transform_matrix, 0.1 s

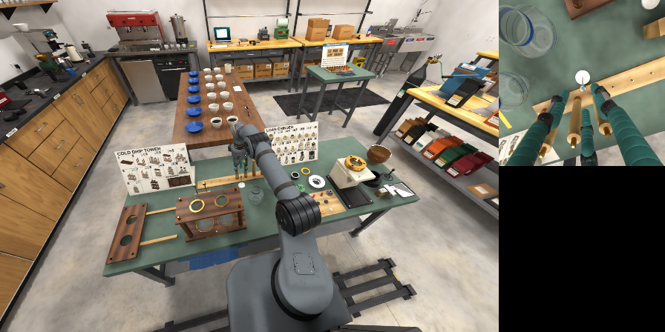R 713 40 162, -1 0 -100, -35 94 0, 46. Base. Camera 18 151 952, 66 -16 -73, -23 -97 0
matrix: -0.936 -0.351 -0.009 0.713 -0.351 0.936 0.000 0.040 0.008 0.003 -1.000 0.162; gripper: 0.046
base: 0.000 0.000 0.000

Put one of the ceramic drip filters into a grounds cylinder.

matrix: -0.938 -0.348 0.005 0.715 -0.348 0.938 -0.003 0.040 -0.004 -0.004 -1.000 0.154
